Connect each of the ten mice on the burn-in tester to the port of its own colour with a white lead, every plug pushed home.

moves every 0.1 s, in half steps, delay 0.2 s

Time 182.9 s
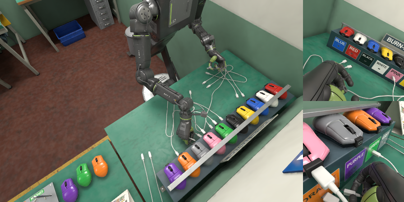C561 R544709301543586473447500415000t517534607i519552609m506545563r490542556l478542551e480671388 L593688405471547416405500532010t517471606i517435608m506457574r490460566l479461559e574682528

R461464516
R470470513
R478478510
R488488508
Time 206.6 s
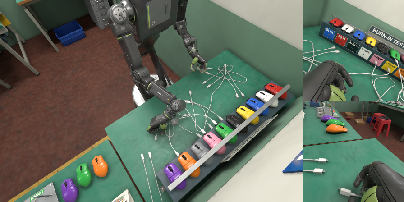C561 R496707308497587450400500506011t517529607i518566608m506543574r490540566l479539559e474669389 L564688403471547416405500533010t517471606i517435608m506457574r490460566l479461559e545682526

R495522493
R497518500
R500508503
hold
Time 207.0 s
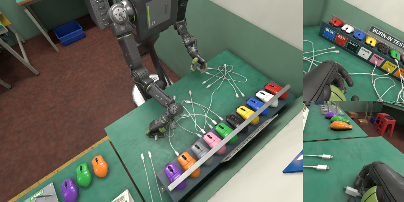C561 R495712305499587450400500503011t517528606i518566608m506543574r490540566l479539559e474669388 L564688403471547416405500533010t517471606i517435608m506457574r490460566l479461559e545682526

hold
Rt500505500i500495500
hold
hold
Ri500496500
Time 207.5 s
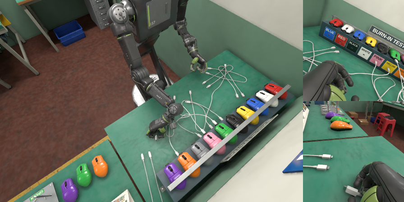C561 R495712305499587450400500502009t518530606i518564607m506543574r490540566l479539559e474669388 L564688403471547416405500533010t517471606i517435608m506457574r490460566l479461559e545682526

R500506503i500496501
Rt499501501i500496501
Rt499502501i500496501
Rt499503500i500495500
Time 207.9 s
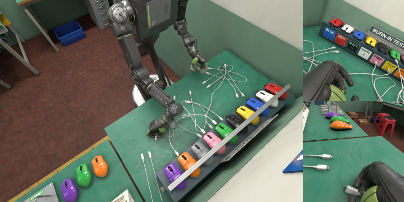C561 R495712305499587450400500503004t518533606i518561607m506543574r490540566l479539559e474669388 L564687403471547416405500533010t517471606i517435608m506457574r490460566l479461559e545682526

Rt499503500
Rt499503500i500495500
Rt499501499i500498499
Rt500507496i501493496m500500498r500500497l500500498
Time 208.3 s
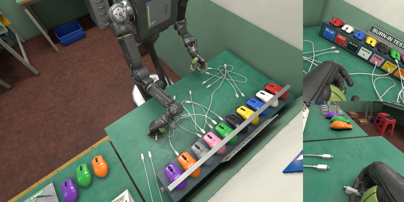C561 R495712305499586450400500502000t518535606i519556608m506543574r490540566l479539559e474669388 L564688403471547416405500533010t517471606i517435608m506457574r490460566l479461559e545682526

Rt501513493i503488493m500500497
R497506503t501514493i503488493m500500497r500500497l501500497
Rm500500497r500500497l501501497
Rm500500497
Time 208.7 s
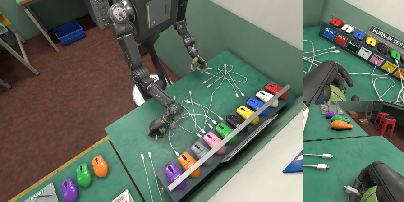C561 R496712305499587450400500502000t519536606i519554607m506543572r490540564l479539558e474669388 L564688403471547416405500533010t517471606i517435608m506457574r490460566l479461559e545682526

Rm500500497r500500497l501501498
Rm500500497r500500497l500500498
hold
R497504503m500500497r500501497l500500498
R497494503
R497482503
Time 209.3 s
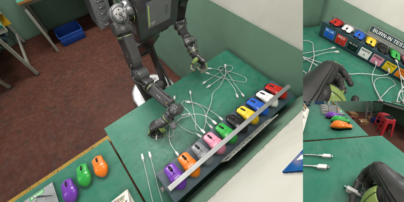C561 R496712305499587450400500502000t519536606i519554607m506543567r490540559l479540554e474669388 L564688403471547416405500533010t517471606i517435608m506457574r490460566l479461559e545682526

R499462504t500511494i502490495m500501498r500501498l500501499
R503448511t499507496i501493497
R510440528t499505497i501495497m500501498r500501499l500501499
R518436540i501495497m500501499r500501499l500501499
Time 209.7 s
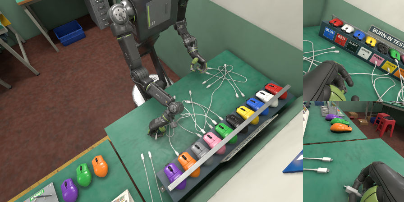C561 R495709305499587450400500502000t519536606i519554607m506544564r490541557l479540552e473669388 L564688403471547417405500533010t517471606i517435608m506457574r490460566l479461559e545682526

R522436547t500506497i501494497r499502499
R524438548500498500500t501508496i502493496e517508520
R519448541t501510495i502492495e533510532
R514460532t501511494i502490494e542506537
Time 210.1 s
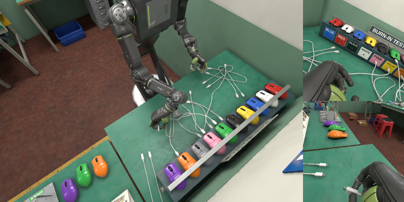C561 R499694314499587450400500502000t518536606i519554607m506545563r490543556l478542551e473671390 L564688403471547416405500533010t517471606i517435608m506457574r490460566l479461559e545682526

R507478519t501512493i501489493e527502524
Rt501511494i501490494
Rt501507497i501494497
Rt501506497i501495498
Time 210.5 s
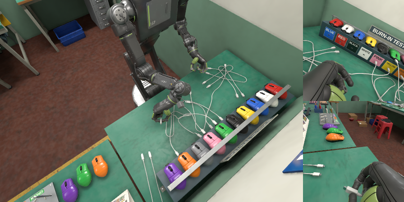C561 R502687320499587450400500502000t518536606i519554607m506545563r489543555l478542551e480672397 L564688403471547416405500533010t517471606i517435608m506457574r490460566l479461559e545682526

hold
B500499501
Ri501495497 B499491509
B497477523
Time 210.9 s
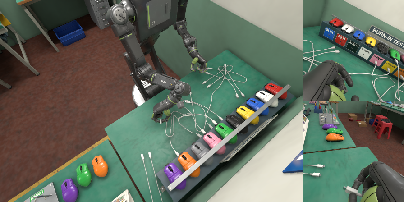C561 R502687320499587450400500502000t518536606i519555607m506545563r489543555l478542551e480672397 L564688403471547416405500533010t517471606i517435608m506457574r490460566l479461559e545682526

B496463536
B496453546
B495448551
B495448551
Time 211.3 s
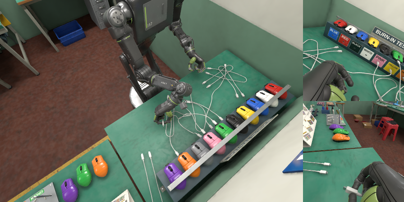C561 R505687316503587450400500494000t518536606i519554607m506545563r489543555l478542551e477672392 L560688404478546414403499525010t517471606i517435608m506457574r490460566l479461559e533682525

B496453546
B497463537
B498476525
B499490510
